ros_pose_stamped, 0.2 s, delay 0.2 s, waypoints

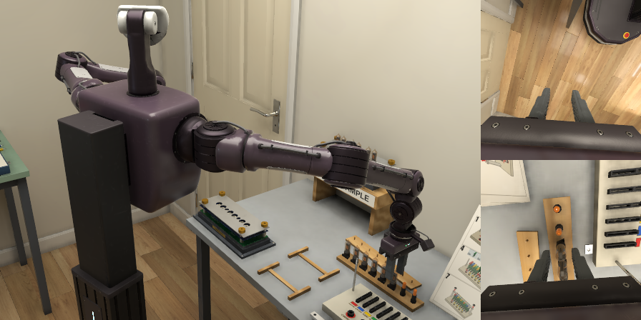R 444 -564 866, 0 0 -100, -96 27 0, 36. L 428 391 963, 0 0 -100, -100 -1 0, 36. Base. Camera -716 -944 1741, 70 57 -42, 63 -77 1
right_pose: {position: {x: 0.4439, y: -0.5640, z: 0.8664}, orientation: {x: 0.603, y: -0.798, z: -0.002, w: 0.001}}
right_gripper: {position: 0.0357}
left_pose: {position: {x: 0.4275, y: 0.3915, z: 0.9632}, orientation: {x: -0.712, y: 0.703, z: 0.002, w: 0.000}}
left_gripper: {position: 0.0356}
base: {forward: 0.0000, left: 0.0000, turn_left: 0.000}

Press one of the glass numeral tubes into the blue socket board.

right_pose: {position: {x: 0.4445, y: -0.5643, z: 0.8459}, orientation: {x: 0.600, y: -0.800, z: -0.001, w: 0.001}}
left_pose: {position: {x: 0.4275, y: 0.3914, z: 0.9627}, orientation: {x: -0.710, y: 0.704, z: 0.004, w: -0.003}}
base: {forward: 0.0001, left: 0.0002, turn_left: 0.000}
